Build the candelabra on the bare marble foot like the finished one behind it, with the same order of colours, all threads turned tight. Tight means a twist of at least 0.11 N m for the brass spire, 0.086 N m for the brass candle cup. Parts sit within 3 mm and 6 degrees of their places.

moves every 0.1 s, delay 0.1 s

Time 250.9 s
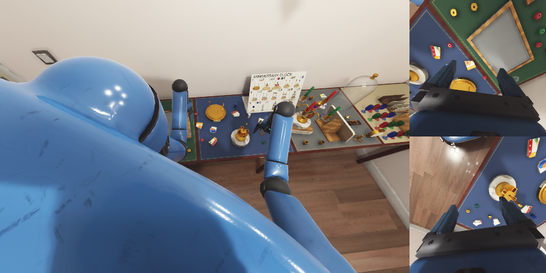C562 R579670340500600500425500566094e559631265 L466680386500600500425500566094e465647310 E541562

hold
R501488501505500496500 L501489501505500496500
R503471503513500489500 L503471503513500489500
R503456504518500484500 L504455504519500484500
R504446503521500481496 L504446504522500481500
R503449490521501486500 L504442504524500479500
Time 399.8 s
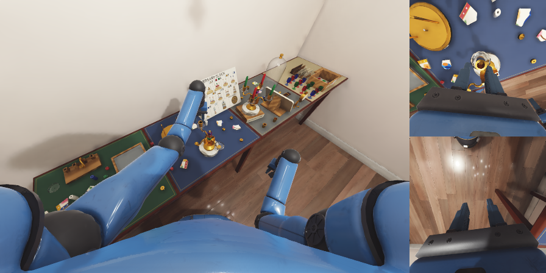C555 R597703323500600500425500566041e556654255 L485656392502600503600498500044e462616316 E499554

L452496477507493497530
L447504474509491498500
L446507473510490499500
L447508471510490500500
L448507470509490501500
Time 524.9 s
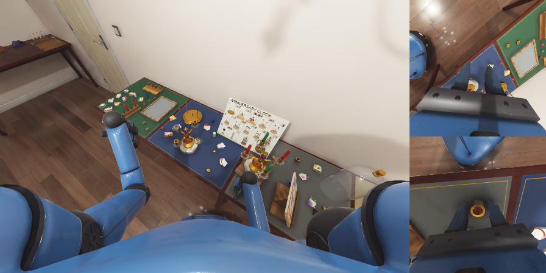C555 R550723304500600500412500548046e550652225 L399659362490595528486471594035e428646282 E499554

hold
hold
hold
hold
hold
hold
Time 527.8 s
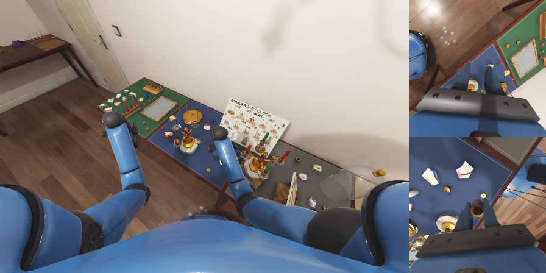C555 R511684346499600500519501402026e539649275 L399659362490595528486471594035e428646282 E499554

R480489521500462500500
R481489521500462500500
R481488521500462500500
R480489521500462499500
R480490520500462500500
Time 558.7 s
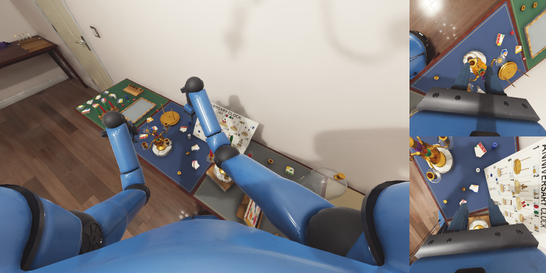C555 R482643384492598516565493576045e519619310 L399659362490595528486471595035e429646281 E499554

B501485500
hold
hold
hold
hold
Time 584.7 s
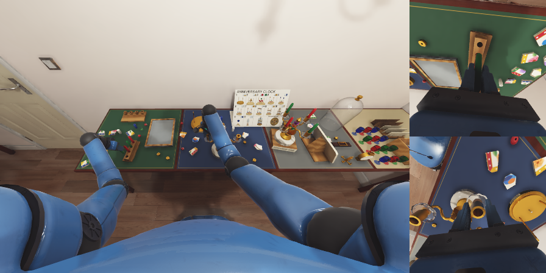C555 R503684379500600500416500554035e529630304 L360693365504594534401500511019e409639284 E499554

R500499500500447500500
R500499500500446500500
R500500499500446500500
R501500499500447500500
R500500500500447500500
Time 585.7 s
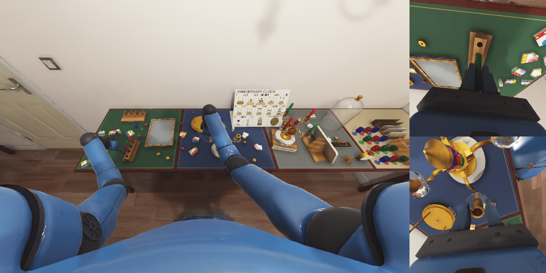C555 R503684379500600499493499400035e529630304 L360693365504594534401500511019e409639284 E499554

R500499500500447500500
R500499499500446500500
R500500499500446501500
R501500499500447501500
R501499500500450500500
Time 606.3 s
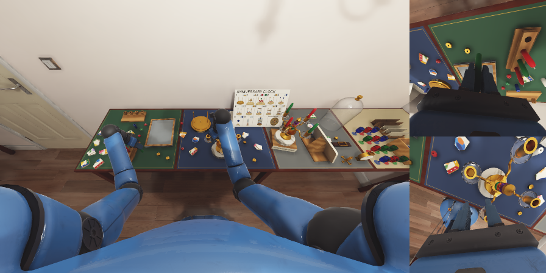C555 R517669358495598517584495554035e540647279 L401686364519596520409510540018e424644282 E499554

R534504448505504501500 L561491499498516498500
R535507446503505501500 L561489499498516498500
R534508446501507500500 L561489499498516498500
R534509446499508500500 L562489499499517499500
R534509445497509500500 L561488498500517499500
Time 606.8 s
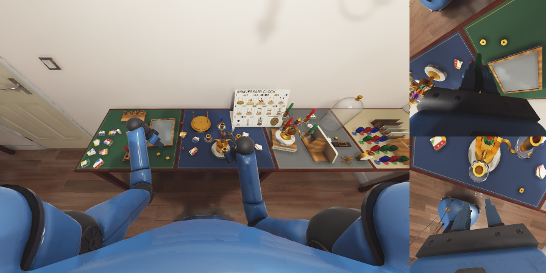C555 R536672329495597524590494544035e550654246 L436680363526596509426514566018e435646283 E499554

R533509445497510499500 L560488498501516499500
R529507451496510499500 L560487498501516499500
R524505460496509499500 L560487497501516499500
R514504476497506499500 L560487497503515499500
R505502492 L560487496503515499500
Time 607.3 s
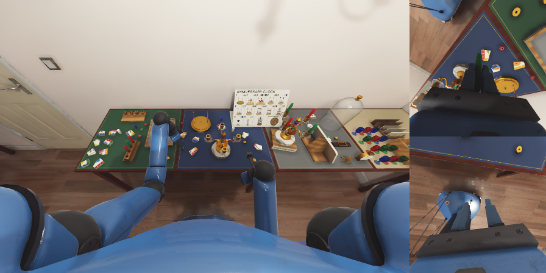C554 R550676306499598519596495529035e550652223 L470673362528596503450512586018e446645285 E499554

L559486496503515499500
L559486496504514499500
L560486495505513498500
R500500499 L560486494505513498500
L560488493505512498500
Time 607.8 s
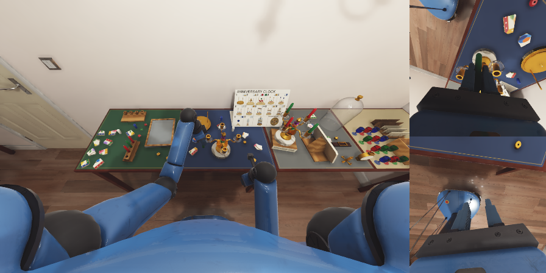C555 R550676305500598518596495528035e550652222 L503666358531595503475505597018e459642288 E499554

L560490493504511498500
L553494493504509498500
L542498493503507498500
L525500496
L508500499500501499500
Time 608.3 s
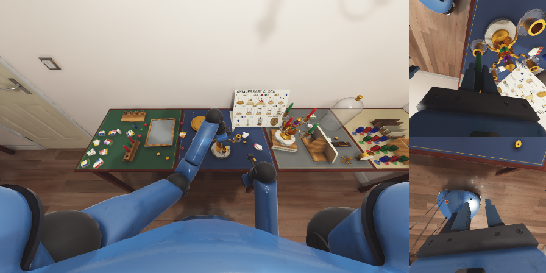C555 R550676305500598518596495529035e549652222 L529663355534594504490500600018e470638289 E499554

hold
hold
L498504498502500500500
L497508497504500500500
L498508497
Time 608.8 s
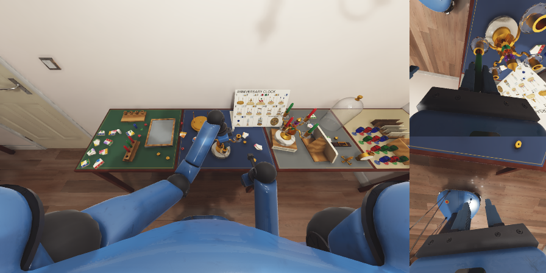C555 R550676305500598518596495529035e550652222 L528665354534594506491497600018e469639287 E499554

L499506499
L500506500
L500508501
L500510501
L499511501
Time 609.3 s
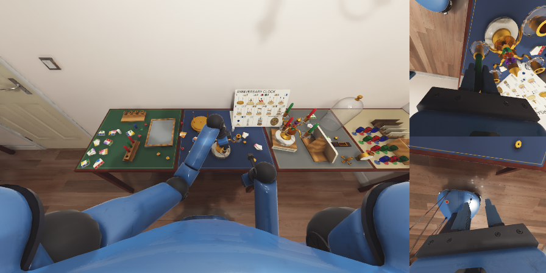C555 R550676305500598518596495529035e550652222 L528670354534594506491497600018e468640286 E499554

L499508501
L500505500
L500503500
hold
hold
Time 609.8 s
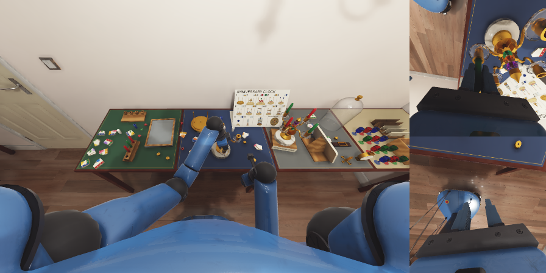C555 R550676305500598518596495529035e550652222 L528672354534594506491497600018e468641286 E499554

L500500501500500500510
hold
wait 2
L500500500
hold
hold
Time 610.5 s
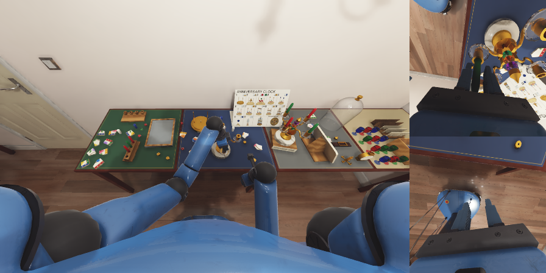C555 R550676305500598518596495529035e550652222 L528672354534594506491497600028e468641286 E499554

hold
hold
hold
hold
hold
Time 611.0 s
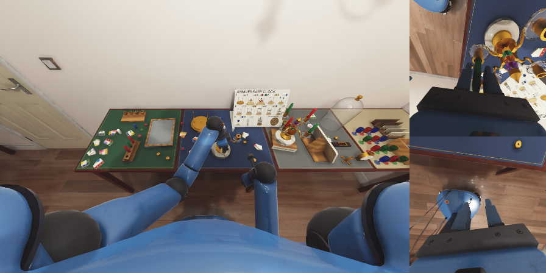C555 R550676305500598518596495529035e550652222 L528672354534594506491497600028e468641286 E499554

hold
hold
hold
L500486500
L501470500
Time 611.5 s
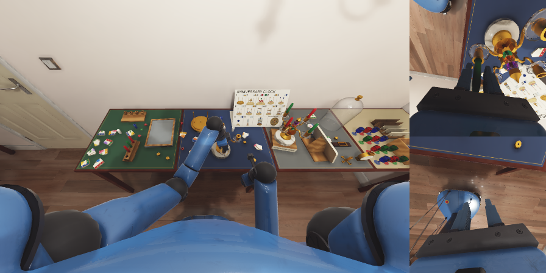C555 R550676305500598518596495529035e550652222 L528670354534594506491497600028e468640286 E499554

L501461500
L497458500500499500500
L480465505500496499500
L461477510500492499500
L448494514499489499500
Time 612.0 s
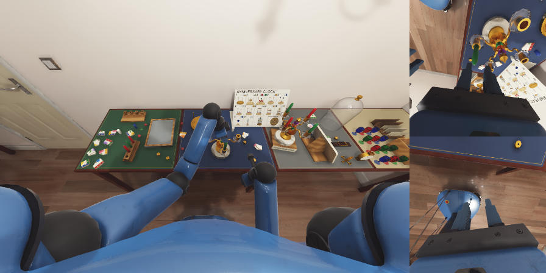C555 R550676305500598518596495529035e549652222 L519651357535593509484496599028e466638291 E499554

L442509514499488499500
L441516513498488500500
L441517512497487501500
L441518511496487502500
L442518509495487502500
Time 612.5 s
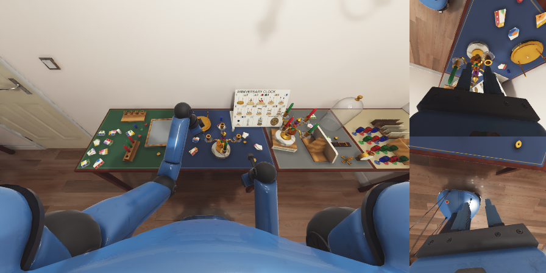C555 R550676305500598518596495529035e550652222 L487659364532594513461501592028e452642289 E499554

L441517508495487501500
L440517508495486501500
L440516508496486501500
L440516507496486501500
L440516506497486501500
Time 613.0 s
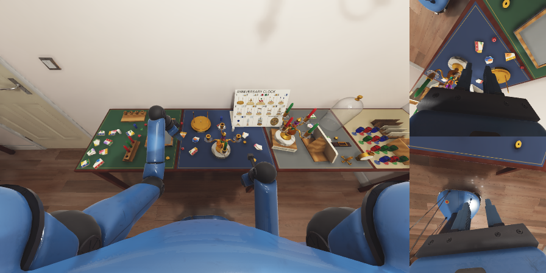C555 R550676305500598518596495529035e550652222 L453668369528595512438508578028e440643288 E499554

L440515507499485501500
L440514507499485501500
L440514506500485501500
L440514505501485501500
L439514505501485501500
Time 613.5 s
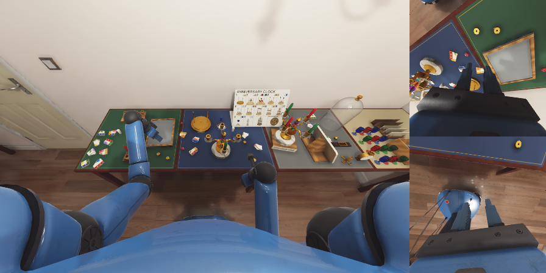C555 R550676305500598518596495529035e550652222 L420677373523596518418509557028e429642288 E499554

L438514505502486502500
L439513504503486502500
L439513503503485502500
L438513503504485503500
L438514502504485503500
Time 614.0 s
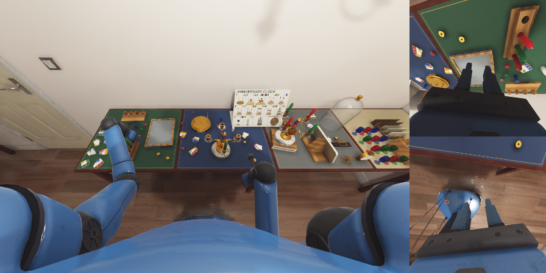C555 R550676305500598518596495529035e550652222 L385685375514595528405504532028e416638290 E499554

L440515500504485503500
L449515499503487503500
L461513498502489502500
L480507499502493501500
L495502500
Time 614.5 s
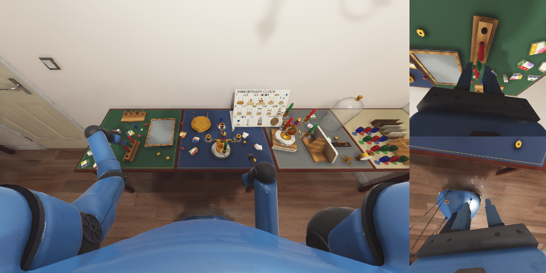C555 R550676305500598518596495529035e550652222 L361692374504594534401501511028e407634291 E499554

hold
hold
hold
hold
L500506501
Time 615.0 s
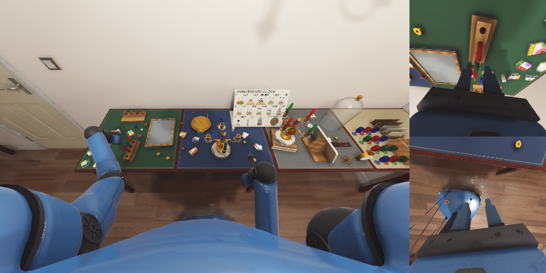C555 R550676305500598518596495529035e550652222 L361692374504594535401500510028e407634291 E499554

L500512502
L500518501
L500523500
L500525500
L500524500500499501500
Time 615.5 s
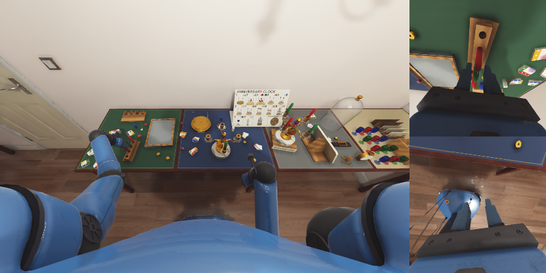C555 R550676305500598518596495529035e550652222 L360703375504594534401500511028e406632292 E499554

L500521500
L500517500500500500500
L500512500
L500507500
hold
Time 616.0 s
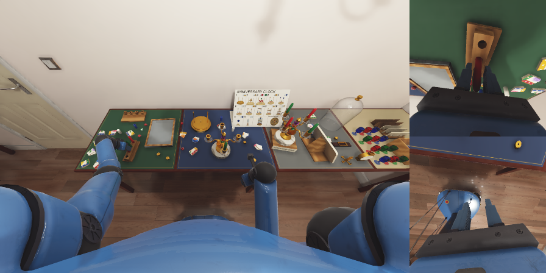C555 R550676305500598518596495529035e550652222 L361711375503594535400500510028e404629295 E499554

hold
L500500499500500500484
hold
hold
hold
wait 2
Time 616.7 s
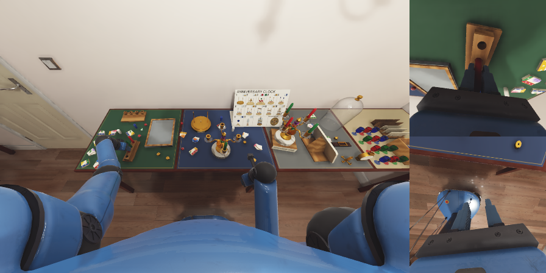C555 R550676305500598518596495529035e550652222 L360712375503594535400500510018e404629295 E499554

hold
L500500500500500500494
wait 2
L501483500
L501466500
L501458499
L504457499499501500500
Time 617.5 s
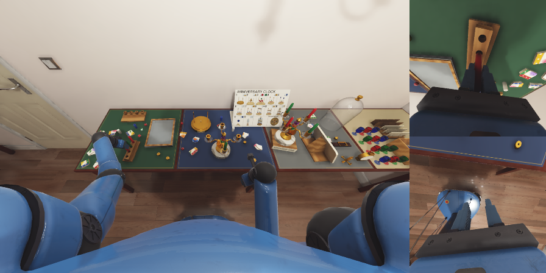C555 R550676305500598518596495529035e550652222 L361700375503594535400500510018e407633291 E499554

L520460499497504498500
L538465500495507497500
L552475503494510497500
L560484505494513496500
L564488507495514497500
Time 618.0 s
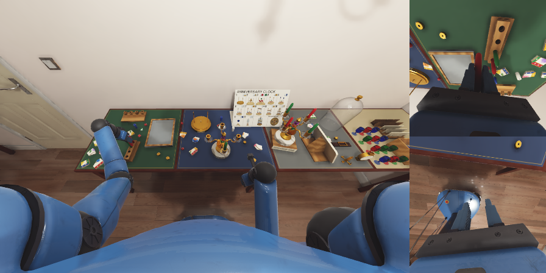C555 R550676305500598518596495529035e550652222 L382683375511596525403505524018e415637292 E499554

L565489507497515497500
L564490506498515497500
L563490506498515498500
L563490506498516499500
L563490505499516499500
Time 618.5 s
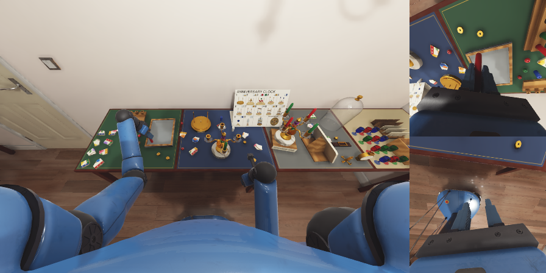C555 R550676305500598518596495529035e550652222 L418677379520597516414509551018e428638294 E499554

L563489505500515499500
L562489504501515499500
L561488503502515499500
L561488503502514499500
L562487503502514499500
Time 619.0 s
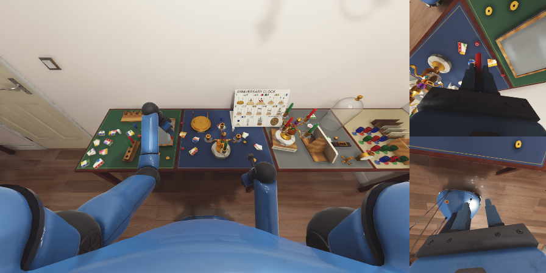C555 R550676305500598518596495529035e550652222 L452671380525596512432509573018e440638297 E499554

L562487502503514499500
L561488502504513499500
L561488501505512499500
L562489500505512499500
L561491499505511499500
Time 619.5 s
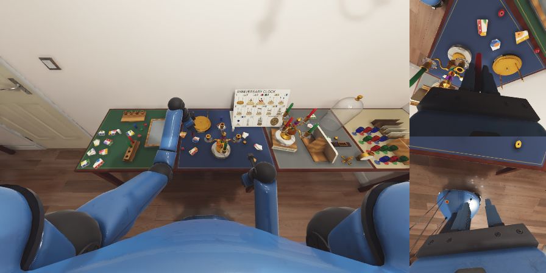C555 R550676305500598518596495529035e550652222 L487665381529595512453503588018e454635300 E499554

L552496498504509499500
L540500498502506498500
L522500499501503498500
L506500499
hold
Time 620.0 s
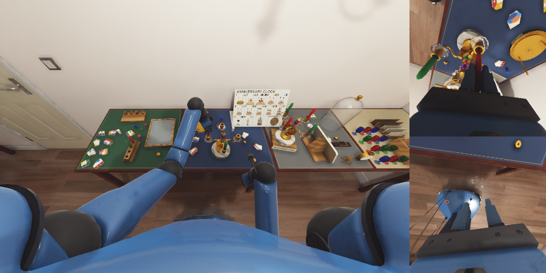C555 R550676305500598518596495529035e550652222 L505664380532594513462500593018e461633300 E499554

hold
L497503498500500498500
L495506497501500497500
L496506498
L498505499500500499500
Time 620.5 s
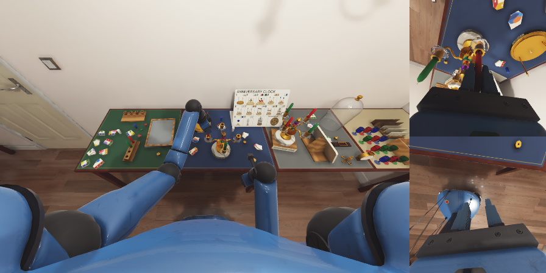C555 R550676305500598518596495529035e550652222 L504666379534593514462501593018e460635299 E499554

L499507500
L500508500
L501509500
L501510500
L501509500
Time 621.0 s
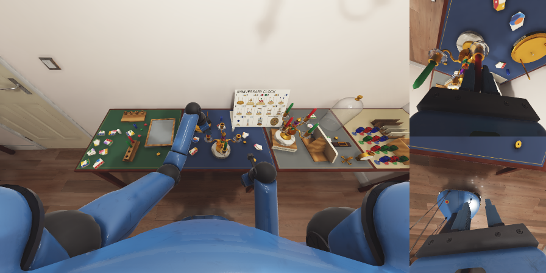C555 R550676305500598518596495529035e550652222 L504671379535593513462501593018e459635298 E499554

L500506500
hold
L500500500
hold
hold
hold
L500500500500500500510
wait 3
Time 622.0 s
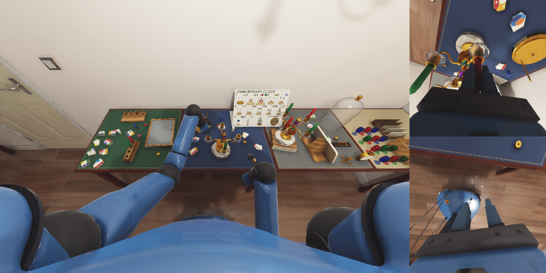C555 R550676305500598518596495529035e550652222 L504672379535593513462501593022e459636297 E499554

hold
hold
hold
hold
hold
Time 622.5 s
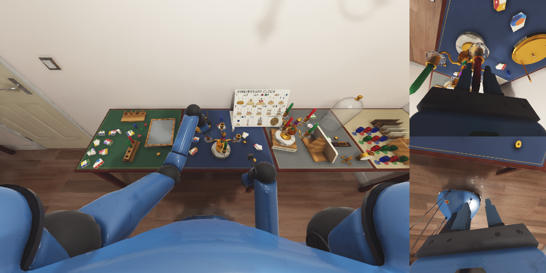C555 R550676305500598518596495529035e550652222 L504673379535593513462501593028e459636297 E499554

hold
hold
hold
hold
hold
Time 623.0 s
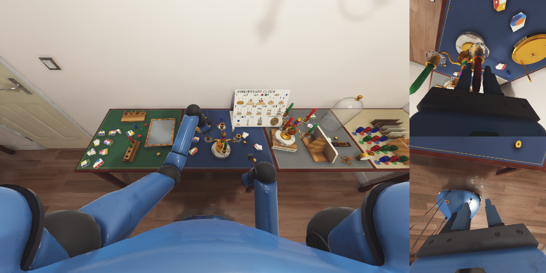C555 R550676305500598518596495529035e550652222 L504673379535593513462501593028e459636297 E499554

hold
hold
hold
hold
hold
